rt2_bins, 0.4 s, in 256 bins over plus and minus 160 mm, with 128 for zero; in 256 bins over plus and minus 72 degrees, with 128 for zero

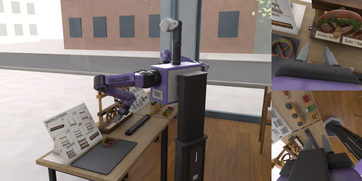R 432 -239 373, 0 0 -100, -95 -32 0, 35. L 384 292 116, 39 36 -85, 57 -82 -8, 50. Base. Camera -1175 1157 792, 81 -54 -24, -56 -83 -1

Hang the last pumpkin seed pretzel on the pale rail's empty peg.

0 128 128 128 128 128 128 161 68 188 109 104 155 123 120 128 128 128
